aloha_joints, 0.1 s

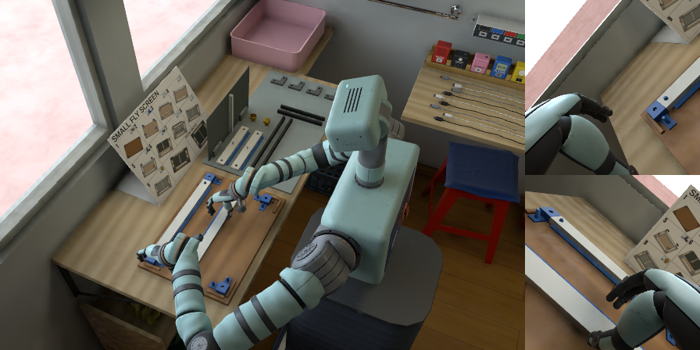R joints 36 22 -48 105 39 -94 91, 468 -23 58, 2 16 -99, 100 5 3, 42, tips 12 12 104, 18 66 105, 3 67 105. L joints 44 64 -49 114 54 -76 84, 516 253 130, 10 -1 -99, -99 0 -10, 81, tips 13 10 103, 18 -89 104, 3 -90 105. Torso joints 288. Base. Camera -80 824 1384, 28 -60 -75, -91 -42 0
[0.762, 1.125, -0.854, 1.987, 0.950, -1.319, 1.474, 1.00, 0.013, 0.010, 0.103, 0.018, -0.089, 0.104, 0.003, -0.090, 0.105, 0.637, 0.387, -0.831, 1.831, 0.674, -1.644, 1.586, 0.52, 0.012, 0.012, 0.104, 0.018, 0.066, 0.105, 0.003, 0.067, 0.105, 0.288, 0.000, 0.000, 0.000]

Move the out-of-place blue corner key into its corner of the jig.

[0.762, 1.125, -0.854, 1.987, 0.950, -1.320, 1.475, 1.00, 0.013, 0.010, 0.103, 0.018, -0.089, 0.104, 0.003, -0.090, 0.105, 0.648, 0.479, -0.841, 1.898, 0.759, -1.582, 1.477, 0.69, 0.012, 0.004, 0.104, 0.018, 0.075, 0.105, 0.003, 0.076, 0.105, 0.288, 0.000, 0.000, 0.000]
